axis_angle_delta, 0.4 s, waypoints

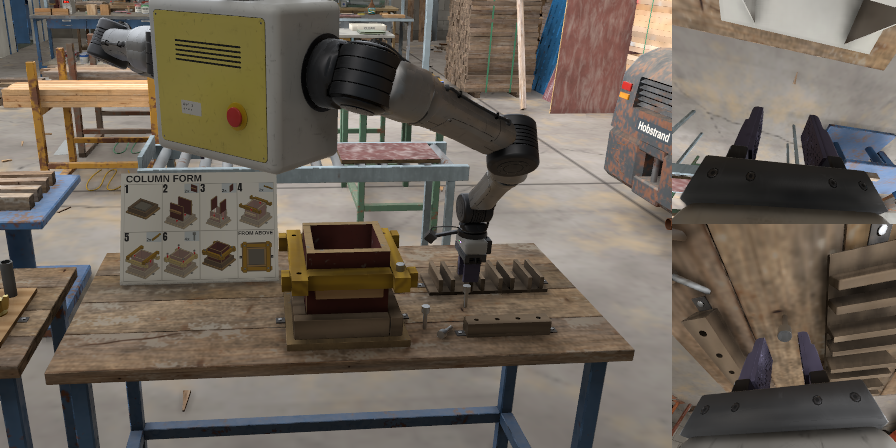R 545 -221 96, 0 0 -100, 74 67 0, 34. L 449 560 288, 1 0 -100, -67 74 0, 49. Camera -930 -883 826, 76 55 -36, 59 -81 2

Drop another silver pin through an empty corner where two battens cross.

right position: 0.1 0.0 -3.6; rotation: -0.52 -0.76 -0.39 0.2; gripper: 3.5
